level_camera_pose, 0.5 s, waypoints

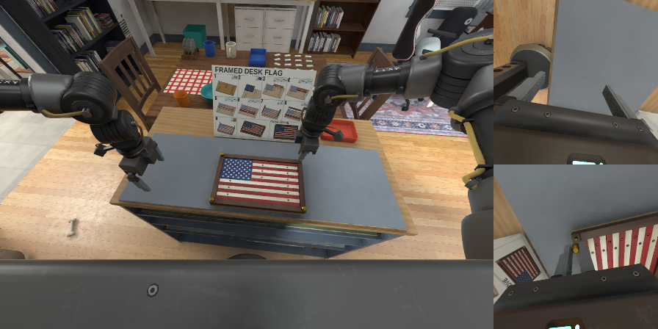R 211 545 414, 0 100 0, -11 0 -99, 15. L -314 510 310, 0 100 0, 10 0 99, 110. Base. Head 0 56. Camera 637, 0 83 56, 100 0 0
R553636353500600500489500401015 L422628328500600500510500599110 B500500500 E500500

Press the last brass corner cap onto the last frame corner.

R554636353500600500489500401000 L416626330500600500510500599110
